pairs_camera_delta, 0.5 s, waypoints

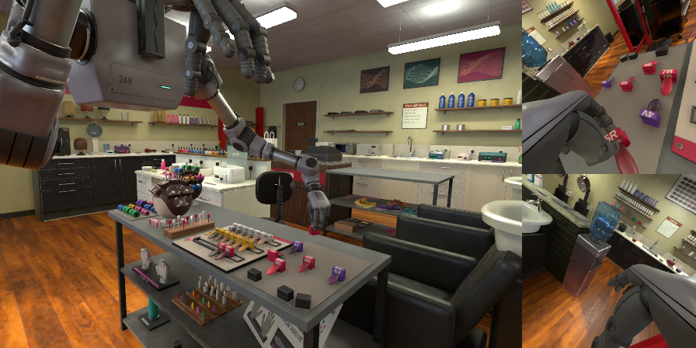R -48 -119 354, 11 98 19, 84 1 -54, 96, tips 15 -12 123, 26 105 124, 5 106 125, -16 106 122, -40 102 103. L 213 206 1107, -2 99 13, -21 -13 97, 11, tips 15 -32 124, 21 -58 125, 5 -58 125, -12 -41 58, -27 -38 54. Base. Camera 431, 1 -99 -13

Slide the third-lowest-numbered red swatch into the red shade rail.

R: position x=+0 y=+0 z=+0 | L: position x=+0 y=+0 z=+0 rotation rx=-0.1 ry=+0.0 rz=+0.0 grip=-11 thumb thumb_x=+2 thumb_y=-19 thumb_z=-6 index index_x=-1 index_y=+10 index_z=-4 middle middle_x=+0 middle_y=+8 middle_z=-4 ring ring_x=+0 ring_y=-1 ring_z=-2 little little_x=+0 little_y=-1 little_z=-2 | base forward=+17 left=-40 turn_left=+2.5
